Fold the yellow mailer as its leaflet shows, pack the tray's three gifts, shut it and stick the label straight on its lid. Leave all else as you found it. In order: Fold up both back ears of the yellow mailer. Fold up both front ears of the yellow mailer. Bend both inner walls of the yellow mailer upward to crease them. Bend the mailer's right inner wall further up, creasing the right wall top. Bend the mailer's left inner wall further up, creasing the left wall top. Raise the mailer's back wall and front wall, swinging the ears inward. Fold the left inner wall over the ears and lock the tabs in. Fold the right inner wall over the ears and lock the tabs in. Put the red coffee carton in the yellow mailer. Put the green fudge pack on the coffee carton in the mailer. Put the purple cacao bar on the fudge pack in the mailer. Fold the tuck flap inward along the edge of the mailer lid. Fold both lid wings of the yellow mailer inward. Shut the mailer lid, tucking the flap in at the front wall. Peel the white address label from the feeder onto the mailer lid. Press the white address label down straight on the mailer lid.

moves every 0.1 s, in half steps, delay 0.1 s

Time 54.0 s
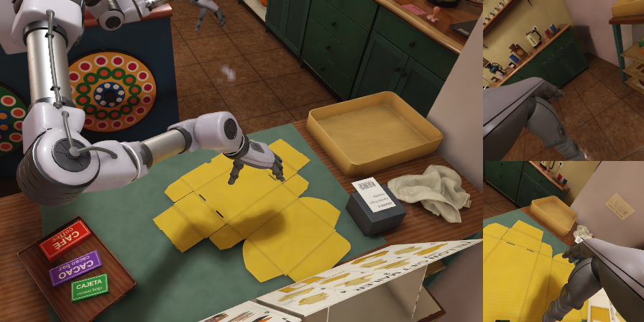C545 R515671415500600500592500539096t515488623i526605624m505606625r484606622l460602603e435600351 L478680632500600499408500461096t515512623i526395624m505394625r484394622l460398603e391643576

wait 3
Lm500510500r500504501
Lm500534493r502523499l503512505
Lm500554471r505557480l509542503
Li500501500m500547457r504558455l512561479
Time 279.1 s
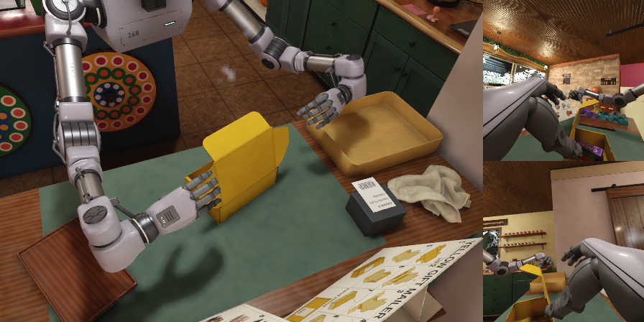C545 R481662394539537585579439491085t515497624i525596625m505597625r485597622l463591608e407656425 L553663464412537469498560580085t515503624i525403626m505403625r485403622l462405607e538666553

R525528496532512513500 L493520442511484529500
R517518496520508508500 L497510465508490518500
L499504486
L501500499500498500500
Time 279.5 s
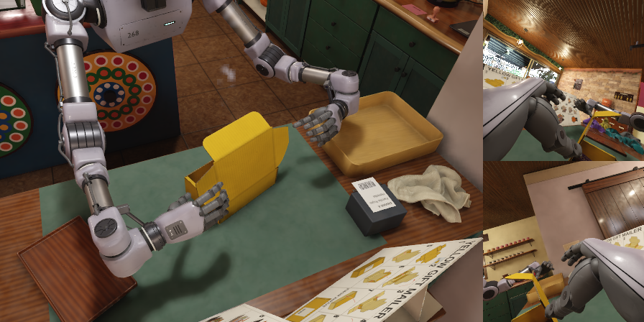C545 R485666393542526587581446477085t515497624i525596625m505597625r485597622l463591608e409657426 L552665456410527465484554583085t515503624i525403626m505403625r485403622l462405607e534668548

hold
hold
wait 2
R499498499
hold
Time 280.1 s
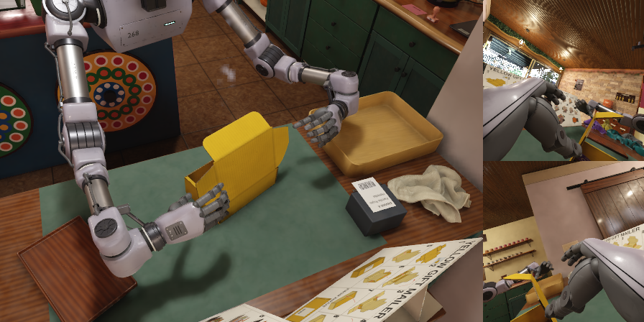C545 R485666393542526587581446477085t515497624i525596625m505597625r485597622l463591608e408657426 L552665456410527465483554582085t515503624i525403626m505403625r485403622l462405607e534668548

hold
hold
R505502507 L493500493
R509502514 L484500485
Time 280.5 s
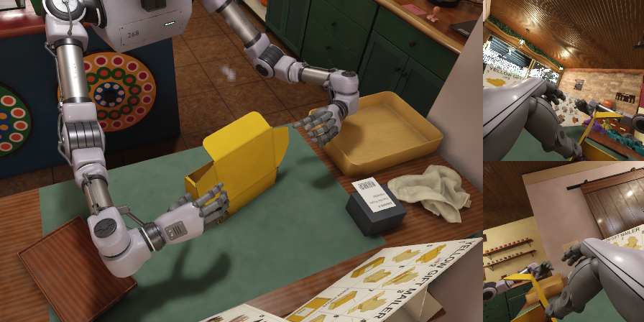C545 R485666394542526587581446477085t515497624i525596625m505597625r485597622l463591608e408657426 L551665455410527465484554582085t515503624i525403626m505403625r485403622l462405607e534669548

R511502518 L478502480
R512500516 L479502481
R512502514 L484500485
R509502511 L487500491
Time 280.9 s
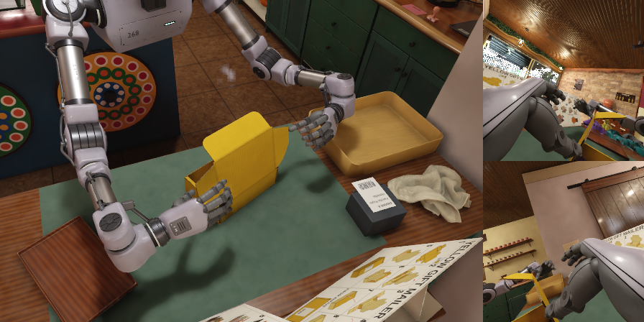C545 R487666397542526587581446477085t515497624i525596625m505597625r485597622l463591608e408660429 L548666452410527465484554582085t515503624i525403626m505403625r485403622l462405607e532670546

R505502513 L487502496
R498502514 L486504501
R494504519 L483504506
R491506519 L481504509
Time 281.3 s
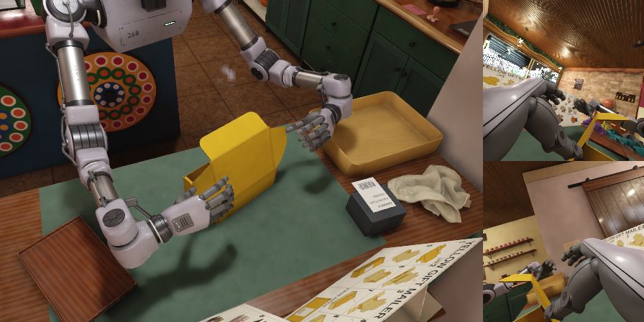C545 R487666399542527587581446477087t515494624i525596625m505597625r485597622l463591608e407663431 L545666452410527465484554583087t515506624i525403626m505403625r485403622l462405607e530672547

R490508523t500503501 L478506512t501497501
R489508527t500504501 L474508514t501496501
R490508534t500506501 L467508513499500501500t501494501
R495508538t500508501 L462510509
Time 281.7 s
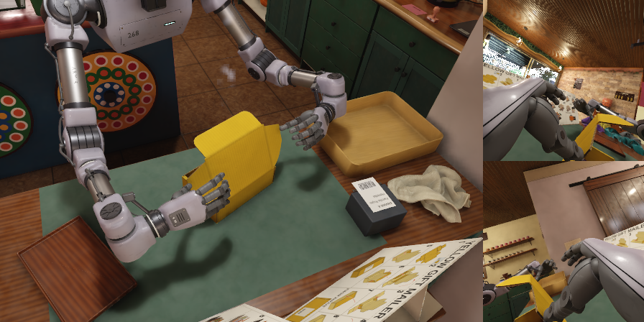C545 R484668404542527587581446478091t515491623i525596625m505597625r485597622l463592608e402668435 L540667455410527465485554583091t515509623i525403626m505403625r485403622l462405607e527675551

R503508541500500500500t501510502 L459508500500502500500t500490502
R513506542499498501500t501512502 L456506492501504499500t500489502
R520504543497492503500t501511502 L455504484504508496500t500489502
R525504541495488506500 L457504479505512494500
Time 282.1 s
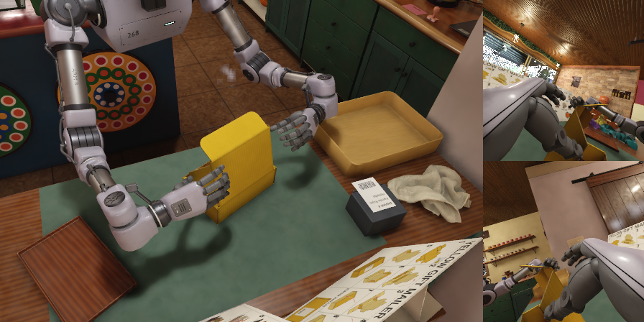C545 R486669414537530588584448482083t515498625i525596625m505597625r485597622l463592608e402672440 L531669454409530471490552585083t515502625i525403626m505404625r485403622l462405607e522678551

R530502538493484507500t500507501 L459500474507514493500
R531500534492484509500t500504500 L463500472508516491500
R530500530492484509500t500503500 L468500473508516491500t500497500
R525500523492486509500t500501500 L473502476508514491500t500498500
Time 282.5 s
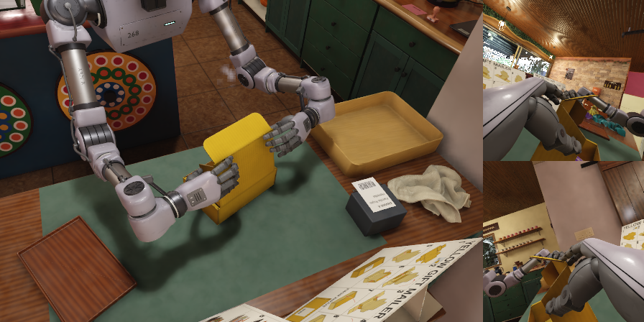C545 R491670420526536590588452494080t515501625i525596625m505597625r485597622l463592608e410672442 L524670449409536482501548588081t515499625i525403626m505403625r485403622l462405607e519678541

R515500513495490506500 L484500485505508494500t500499500
Rt500500501 Lt499500500
Rt500499500
Lt500500501
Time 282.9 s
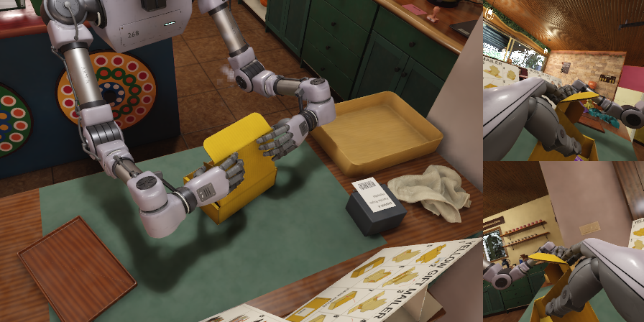C545 R493670421521539590589455499083t515499625i525597625m505597625r485597622l463592608e414671442 L522670448409539486506545589082t515501625i525403626m505403625r485403622l462405607e518677537

hold
Rt499500500 Lt501500500
Rt500501500
R500502503t500501500 L497502500500502500500
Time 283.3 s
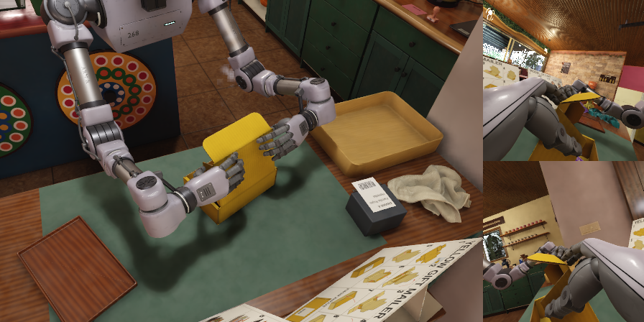C545 R493670422521539590589454499085t515497624i525597625m505597625r485597622l462592608e414671442 L522670448409539486506545589084t515503625i525403626m505403625r485403622l462405607e518677537

R496504507497500497500 L493506502497504497500
R492508512493500496500 L486510506495506493500t500499500
R487514518488496495500 L481516512494508489500
R481520524484494494500 L477522519492508485500
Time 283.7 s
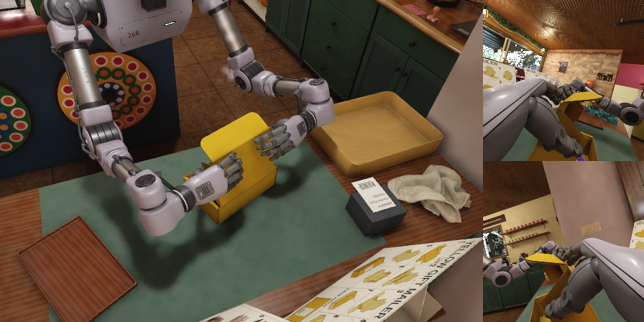C545 R491672424521543588588452502085t515497624i525597625m505597625r485597622l462592608e412672443 L520672449410543489512548587085t516503624i525403626m505404625r485403622l462405607e517678537

R481526526481492494500 L475526521491508483500
R481530526480492492500 L474530522492508482500
R483534525481494491500 L477532519489506482500t499499500
R483534522481494491500 L480534519489506482500
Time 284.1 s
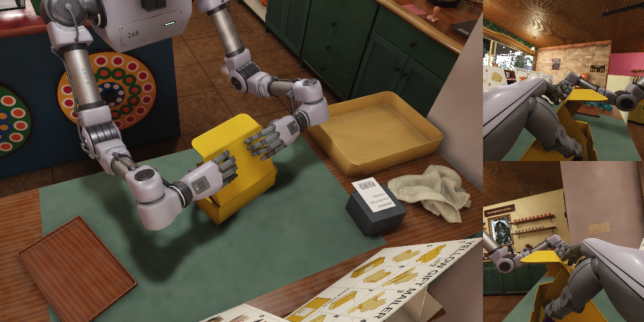C545 R487679429519554582585448514085t515497624i525597625m505597625r485597622l462592608e410676448 L515679454417555490524552582085t515503624i525403625m505403625r485403622l462405607e513680539

R485534519483494492500t499501501 L482534516491506483500
R488532516484496494500 L486532512492504485500t499499500i500501500
R492526512488498495500 L490526508494502489500
R493520505494498497500t499501500 L496520510495502493500
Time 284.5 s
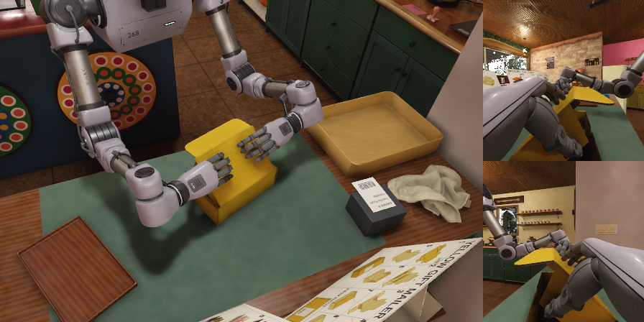C545 R485685432520562576582447522085t515497625i525597625m505597625r485597622l462592608e408678451 L512685457422562489531553579085t515503624i525403625m505403625r485403622l462405607e509682541

R483510489497498500500 L512510516
R472504474t500501500 L528504526i500502500
R466500469 L535502530
R465492473501502499500t501500500 L533502530t501500500
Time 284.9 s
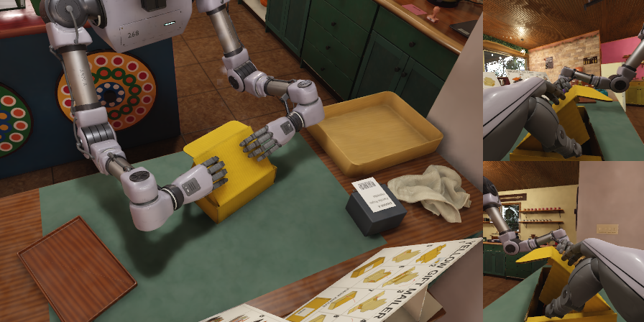C545 R480686428519562576582447523085t514497625i525598625m505597625r485597622l462592608e405677448 L517686461423562489532553578084t514502624i525403625m505403625r485403622l462405607e513682546

R463462488501504490500i500498501 L522500520
R462434500499508483500 L512500511i500501501
R466424510498512479500t500499500 Lt500501500
R474428514498514479500 Li500500501
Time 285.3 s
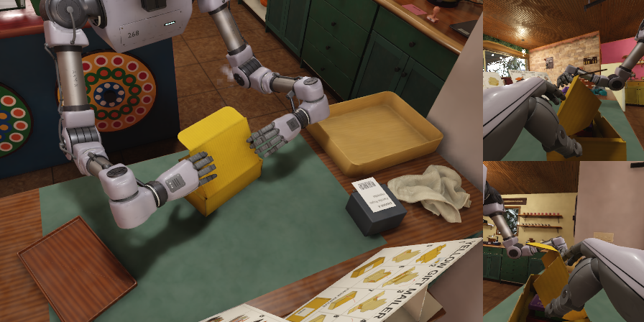C545 R473675426529561574577439519084t515497625i525596626m505597625r485597622l462592608e392677446 L520686464422562489532554578084t515503624i525404626m505403625r485403622l462405607e516681548

R484438521495518479500 L500500500501500499500i500499500
R493448526495522479500i500501499
R497452530493526478500
R503458532493524480500i500501500
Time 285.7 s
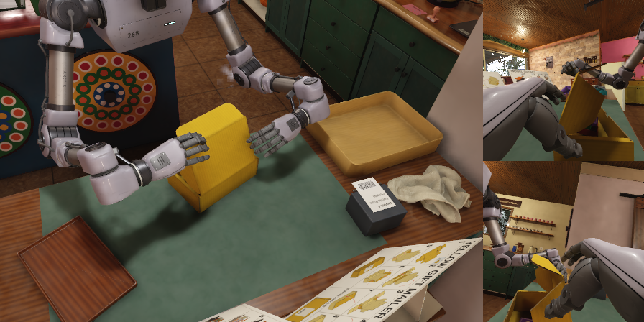C545 R471663431549558565570429512085t515496625i525596625m505597625r485597622l462592608e377678448 L520686464423563489532553579085t515504624i525403626m505403625r485403622l462405607e516681548

R523472543495516487500
R546488553498508493500
R559498557
R552500550
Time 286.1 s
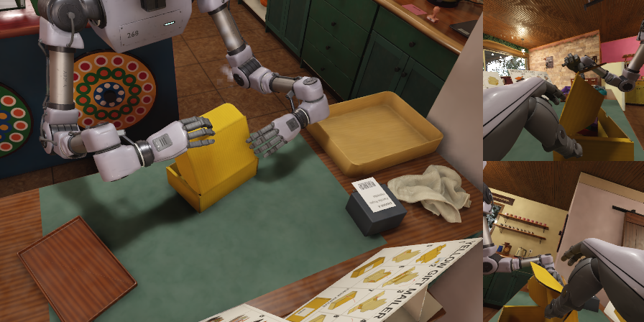C545 R479660441557556560566425508086t515496625i525597626m505597625r485597622l462593608e383684459 L520686464423563489532553579085t515504624i525403626m505403625r485403622l462405607e516681548

R527500527
R509500508
hold
hold
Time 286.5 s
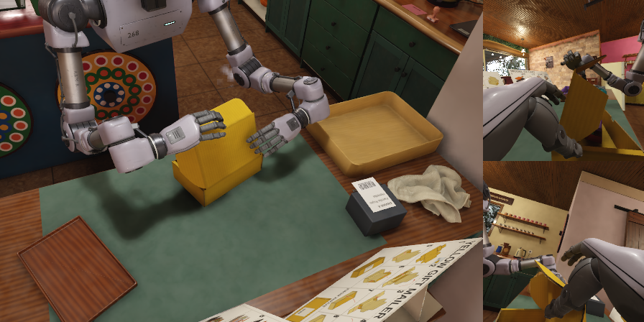C545 R483660444557557560566425508086t515496625i525597626m505597625r485597622l462593608e389686464 L520686464423563489532553579085t515504624i525403626m505403625r485403622l462405607e516681548

hold
R476494497 L513472504489496501500t500497500m500502500r500502500l500502501
R451488491 L523444507477494498500t500495500i500503500m500504500r500505500l501503501
R444492479 L516434515472492498500
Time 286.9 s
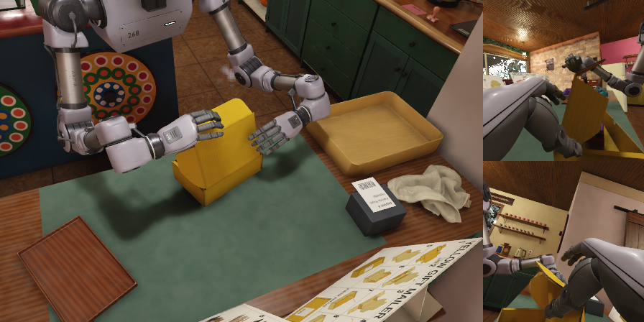C545 R478659443557557560566425508086t515496625i525597626m505597625r485597622l462593608e382684460 L523681464424562483531559575081t515501624i525404626m505405625r485405622l462407608e519680551

R449500467 L502436521469490499500i500503499r500502500
R451508461 L494438527467490500500t500497500i500499500m500501500
R457512464 L490444529469492499500t499500500i500501500l500501501
R486528477 L482460532469494499500t500501500
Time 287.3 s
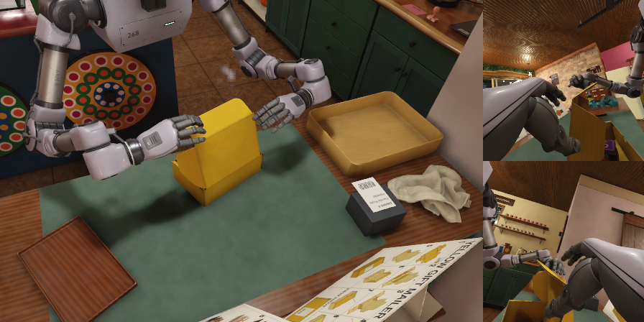C545 R468660436557557559566425508086t515496625i525597626m505597625r485597622l462593607e366676451 L522668469426557465527573562076t515498624i525406626m505407625r485407622l462408608e523678564

R517540491 L473476535469494496500l500501500
R528540502 L471486538471496496500l500499500
R521528503 L472490531477498495500
R517514505 L472498510486498498500l500500501
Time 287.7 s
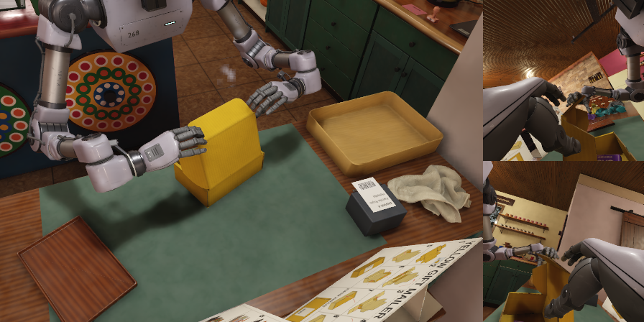C545 R472667435557556560566425508086t515496625i525597626m505597625r485597622l462594607e372680455 L517664475429552452528583548076t515499624i525407626m505408625r485407622l462408608e523676577

R519504512 L471506496l500501500
R522500517 L474512487
R522500520 L475512486
R522500520 L475512483l499497499
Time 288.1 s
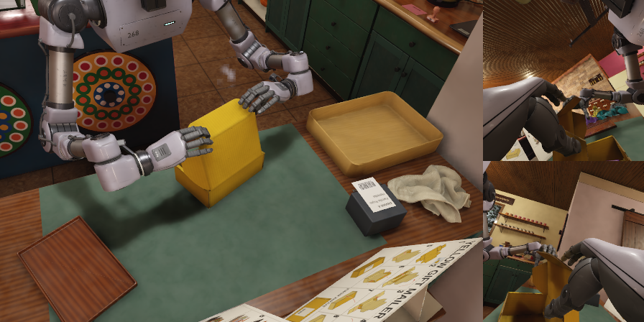C545 R476667438557556560566425508086t515496625i525597626m505597625r485597622l462594607e378683459 L511665473430550450528585545076t515499624i525407626m505408625r485407622l463412609e518680576

R518500519 L477512484499500499500
R506508517 L479516497492500490500
R495516514 L481520512487500485500
R488520513 L481522524483502480500i500501500
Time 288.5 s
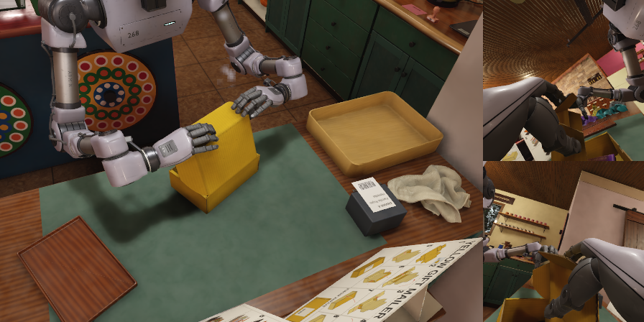C545 R478669442557556560566425508086t515496625i525597626m505597625r485597622l462594607e380685463 L507669472433552447533585541077t515499624i525406625m505408625r485407622l463409608e512683575

R486520512 L481522524483502480500
R492514506 L488514513490500488500i500503500
Rm500495501 L495506506496500496500
R500504500 Li500503500
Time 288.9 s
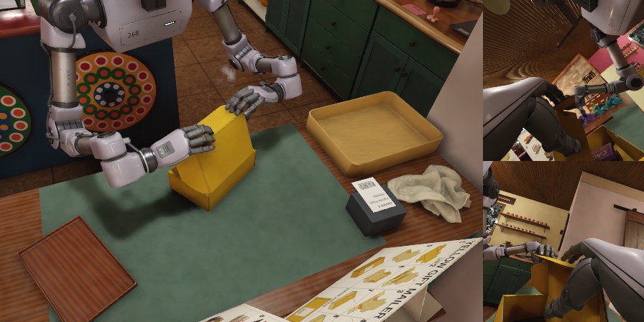C545 R476671443557556560565425508088t515496625i525597626m505602624r485597622l462594607e378685465 L505671475437553443541585534077t515499624i525407625m505406625r485407622l463409608e511682579

Rm500493502 Lm500502500
Rm500492501 Li500503500m500503500r500501500
R499502499m500491501
R491482495m500490501
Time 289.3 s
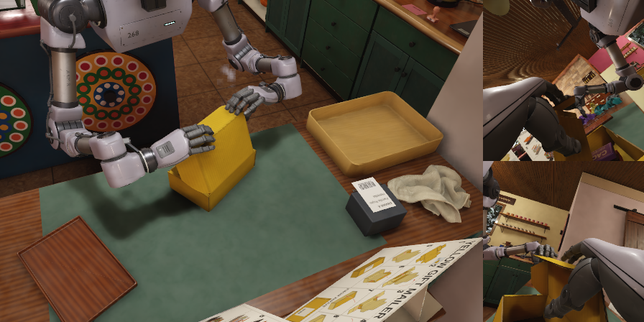C545 R476671443557556560565424508088t515496625i525597626m505601625r485597622l462594607e378685464 L505671475437553443541585534077t515499624i525408625m505406625r485407622l463409608e511682579

R480464487 Li500503501
R463464469m500493500 Lm500503501
R454478453m500502500
R451490444m500505500 Lm500504500
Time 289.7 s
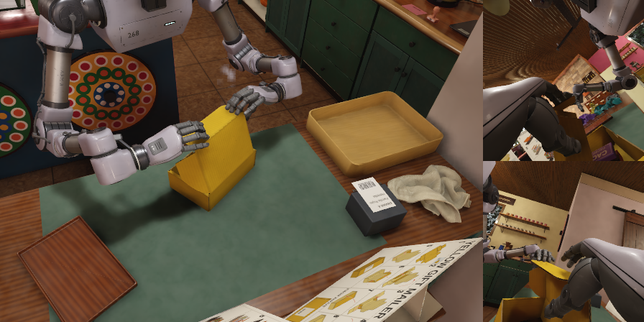C545 R469665438557557560566425508083t515496625i525597626m505592626r485597622l462594607e368679455 L505671475437553443541585534076t515499624i525408626m505407626r485407622l463409608e511682579

R453494441
R467500435500496500500
R484506431500492500500
R498508446500492500500
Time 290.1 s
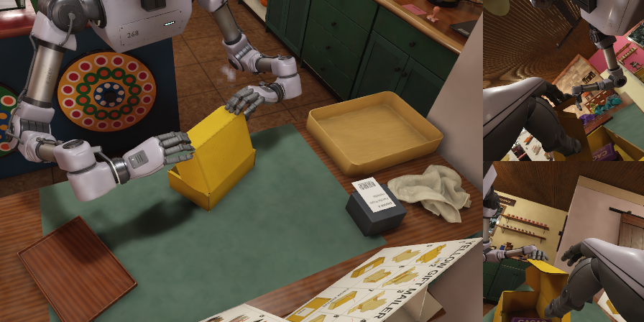C545 R462665424555557561566425510085t515496625i525597626m505596626r485597622l462594607e364672445 L504671475437553443541585534076t515499624i525409626m505408625r485407622l463409608e511682579

R507506463500494500500 Li500501500
R530508470500492500500
R554512473500490500500 L500504500499500501500
R564510504500492500500 L501506496489500509500
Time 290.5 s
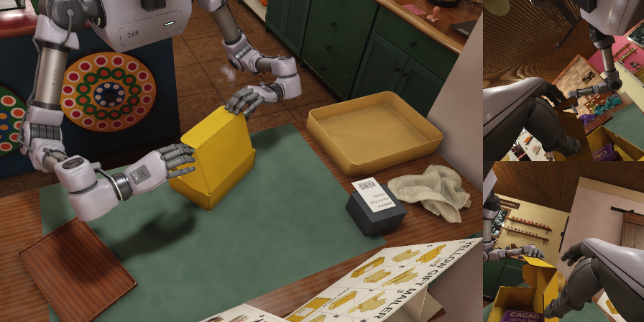C545 R468667417552556564565425513085t515496625i525597626m505596626r485597622l462594607e378673441 L504671475437552443541585533076t515499624i525408626m505407625r485407622l463409608e511682579

R551508536 L495508493480500517500
R525508547 L493504496482500514500i500501500
R505508537 L497498497
R503506530 L500496497
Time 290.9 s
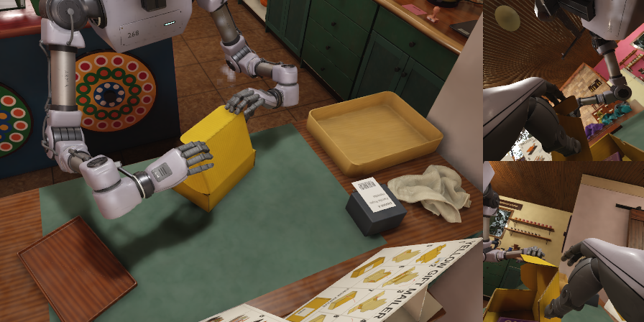C545 R474668425551556565565425515085t515496625i525597626m505596626r485597622l462594607e384678447 L504671474433541438534591524076t515500624i525408626m505409625r485408622l463409608e509684578

R506504529
R509504532 Lt499498500m500501500
R510504531t501502500
R515502528 Lm500500501
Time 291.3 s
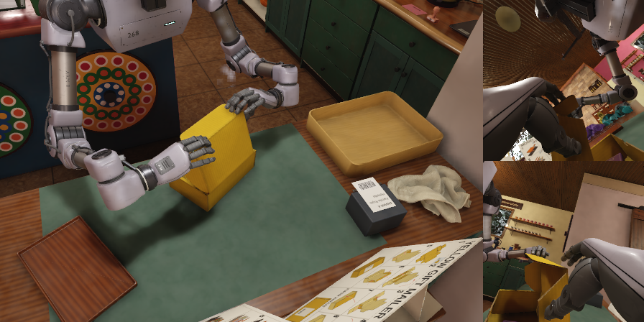C545 R476669431551557565565425515086t515495625i525597626m505596626r485597622l462594607e384680451 L504671474433541438534591524076t515500624i525408625m505409625r485408622l463409608e509684578

R518500525 Lt500497500m500499500
R512500514t501503500 Lt500497501
Rm500501499 Lt500496501
R500500500t501504500 Li500501500m500499500
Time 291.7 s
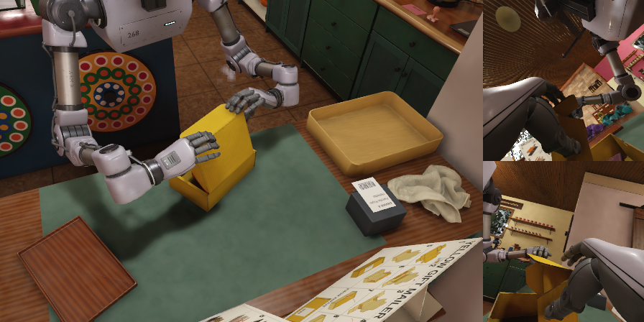C545 R478669434551557565565425515086t515495624i525597626m505596626r485597622l462594607e387682454 L504671474433541438534591524076t515500624i525408625m505409625r485408622l463409608e509684578

hold
Li500501500
Rt501504501
R501500501 L496500496
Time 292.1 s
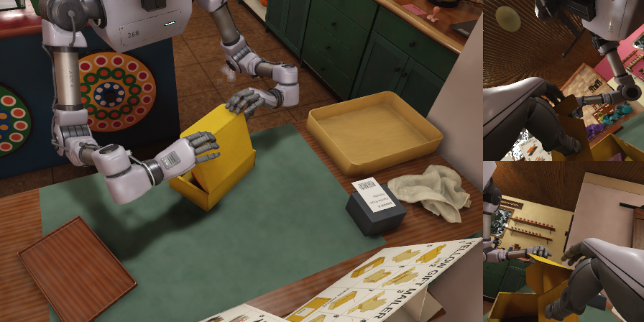C545 R478669434551557565565425515086t515496624i525597626m505597625r485597622l462594607e387682454 L504671474433541438534591524076t515499625i525407625m505408625r485408622l463409608e509684578

L491502495
R500500503 L487506496497500497500
R497502503499500499500 L486512501497500494500t500497500
R493506507497500497500t501504501 L485516508495500493500t500497500
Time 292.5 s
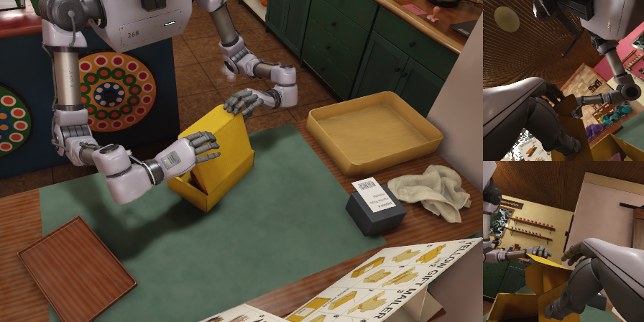C545 R478670434551557565564425515086t515496624i525597626m505597625r485597622l462594607e386682454 L501673474434541437536591522076t515498625i525407625m505407625r485408622l463409608e506685577

R489510509498500496500 L484518512494500492500
R489514509498500496500t501505501 L484518512492500490500i500503500
R489514509497500494500 L482518511492500490500
R490512508t501505501 L485516511494500492500t502499500m500502500
